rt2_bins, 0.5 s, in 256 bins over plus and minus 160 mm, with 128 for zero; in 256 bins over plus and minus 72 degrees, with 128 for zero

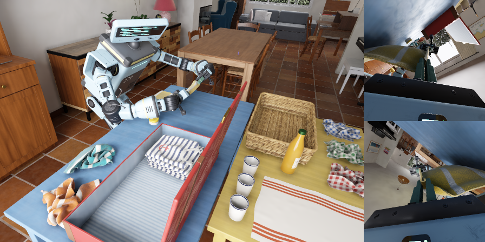R 582 -95 141, -2 98 -18, -66 -15 -73, 10. L 581 100 141, -1 -99 -17, 66 -13 74, 4. Base. Camera 1074 -1236 740, -35 77 -54, 90 43 4

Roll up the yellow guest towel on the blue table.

0 127 128 134 126 164 121 242 127 128 134 130 165 135 255 128 128 128
